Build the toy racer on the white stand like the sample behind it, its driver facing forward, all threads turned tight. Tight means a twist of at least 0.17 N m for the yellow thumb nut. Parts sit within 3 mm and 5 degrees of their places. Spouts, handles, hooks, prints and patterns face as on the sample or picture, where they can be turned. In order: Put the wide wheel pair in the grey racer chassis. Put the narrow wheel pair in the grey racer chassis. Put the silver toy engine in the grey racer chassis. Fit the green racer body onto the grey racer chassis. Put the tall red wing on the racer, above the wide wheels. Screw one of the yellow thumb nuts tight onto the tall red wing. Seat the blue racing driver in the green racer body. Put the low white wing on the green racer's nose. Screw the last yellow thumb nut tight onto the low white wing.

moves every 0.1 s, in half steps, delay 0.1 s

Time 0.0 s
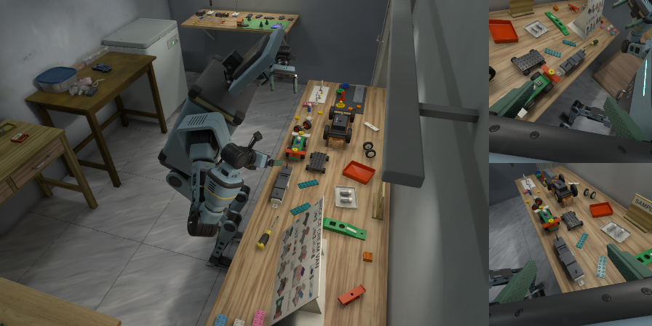C540 R517706507555557561577492437110e453742458 L543702627498560420405474483110e524724721

hold
R500494500 L500494500
R498478501e486472495 L498478501e490468509
R498460501499500498500e478450495 L498460501499500498500e483444513
R498450501e480440495 L498450501e483432513
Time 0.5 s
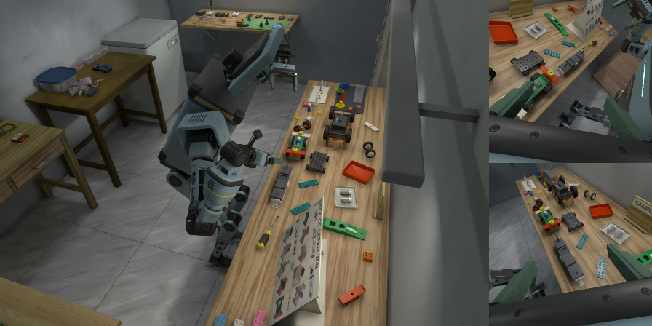C540 R517701507556557561577491437110e450736457 L543697627498560420405475483110e522717723

R500450500e486440493 L500450500e487432512
R502452499e486442495 L502452499e486434510
R502464499e485454504 L502464499e485448506
R502486499501500502500e484474508 L502484499501500502500e485468504
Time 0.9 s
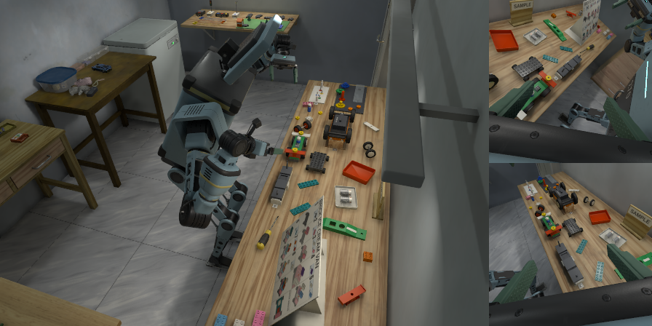C540 R517691507556557561577491437110e447724457 L543687627498560420405475483110e519703725

Re489492505 L502500499e490488503
hold
hold
hold
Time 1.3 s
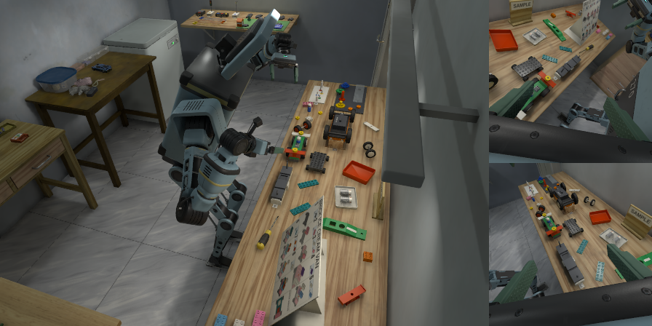C540 R517691507555557561578492437110e446723457 L543687627498560420405474483110e518702726

L502500501
L516512512504496499500
L532528527506492498500
R500500500 L549546543510490497500
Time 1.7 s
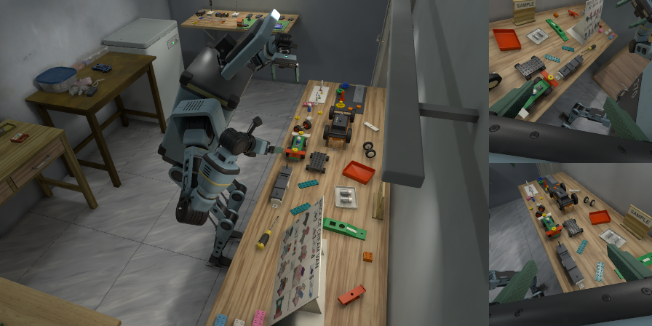C540 R517691507555557561578492437110e446723457 L546690630500562421405475480110e517704725

L564560553514486496500
L571572558515484496500
L571584558517482495500
L563596551517480495500
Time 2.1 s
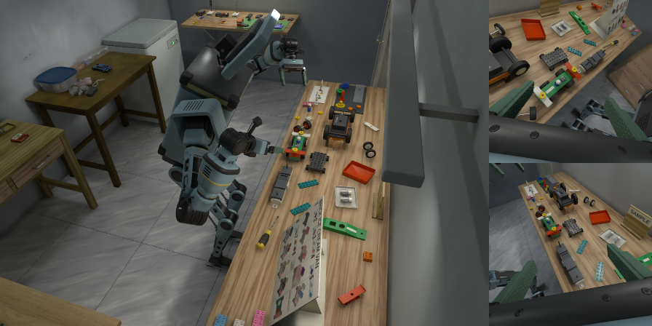C540 R517691507555557561578492437110e446723457 L561705641511569429408480467110e512713724

L554604541519480495496
L543614530519480495500
L534618518519480495500
L521622509517482495500
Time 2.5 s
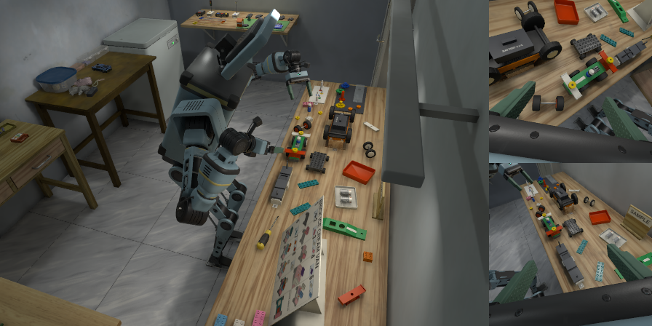C540 R517691507555557561578492437110e446723457 L571729648523577441413489452106e504722723

L513620501517484493500e463544485
L508612498515484494500
L508594498514486496500
L506570498510490497500
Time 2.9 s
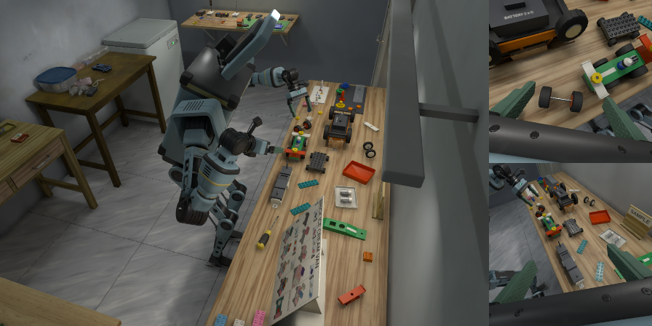C540 R517691507555557561578492437110e446723457 L573752648531582452418498442106e498730720

L504546499506492498500
L500522500504496499500
hold
hold
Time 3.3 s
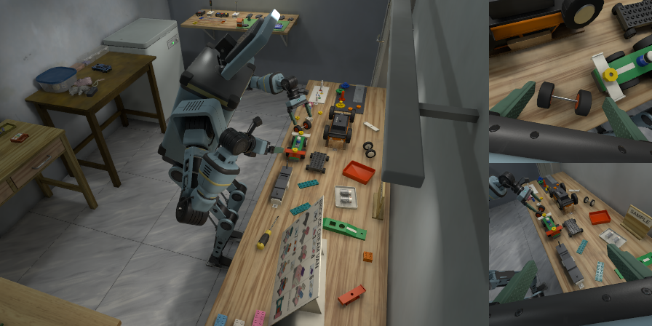C540 R517691507555557561578492437110e446723457 L573758648534583456420500439106e496732719

hold
L504506501
L507514502
L505518503500502500500
L503520503
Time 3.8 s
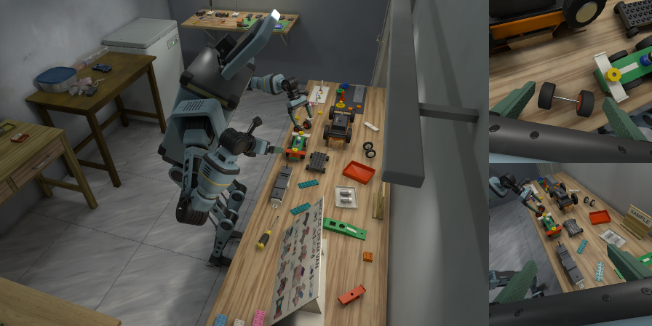C540 R517691507555557561578492437110e446723457 L574761648534583456420500440106e496733718

L502526501
L500532500
L500534500
L500534500
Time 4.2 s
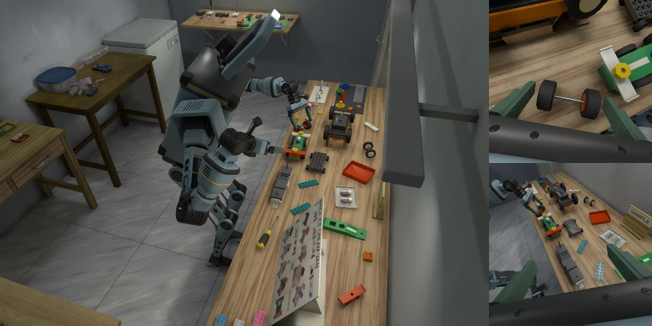C540 R517691507555557561578492437110e446723457 L574767648533583455420500440106e494734717

L500530500
L500526500
L500514500
hold
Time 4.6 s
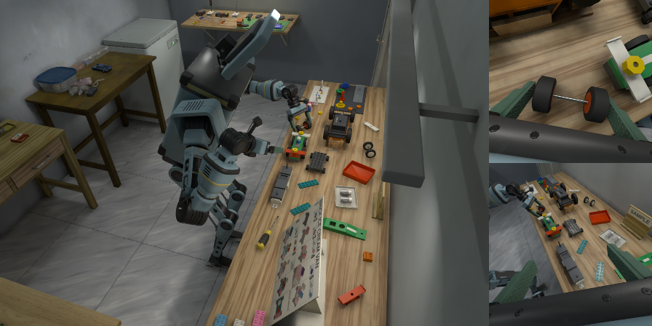C540 R517691507555557561578492437110e446723457 L574772648533583455420500440106e493736716

L500500500
L500500500500500500480
hold
L500500500
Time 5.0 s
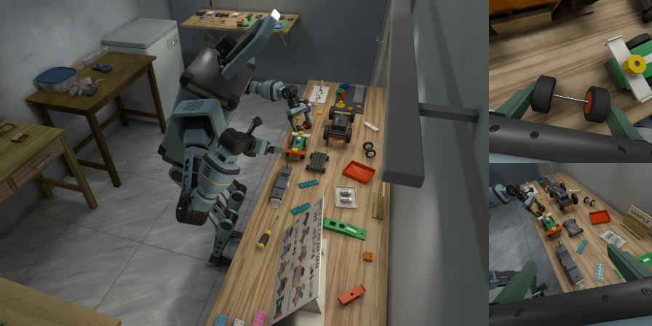C540 R517691507555557561578492437110e446723457 L574772648534583455420500440095e493736716

hold
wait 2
L500476500
L500448500e512488507
L498416494
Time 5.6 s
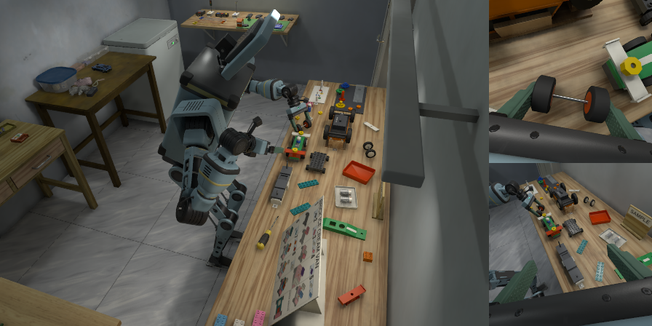C540 R517691507555557561578492437110e446723457 L574767648534583455420500440095e494735717

L496396486
L489396466498504501500
L483408443498510501500
L474432416500520500500
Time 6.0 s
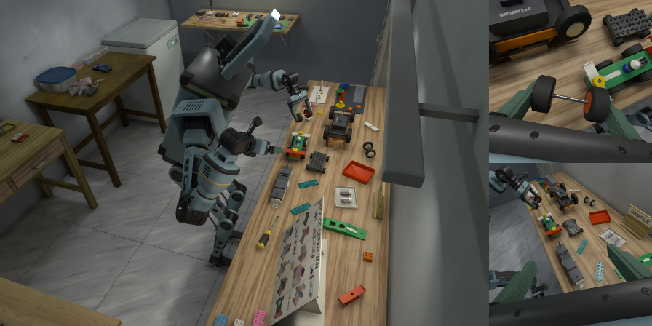C540 R517691507555557561578492437110e446723457 L572746641532583454418500443095e505729718

L465456398500530500500e581512456
L461478384498534501500e580534433
L459492376498532501500e575542416
L457500377500530500500e570540405
